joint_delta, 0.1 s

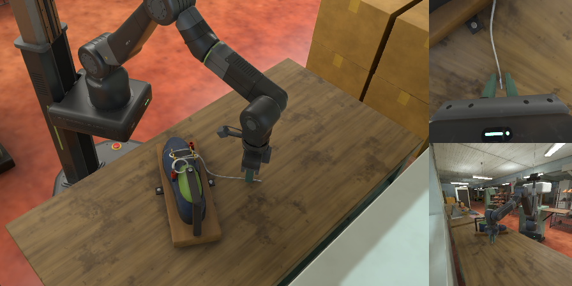R joints 21 51 57 0 72 155, 627 -286 22, -1 0 -100, -6 100 0, 18. Torso joints 378. Camera 699 -1028 946, -16 66 -74, 96 27 3

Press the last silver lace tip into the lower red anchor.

R500507502502488495499
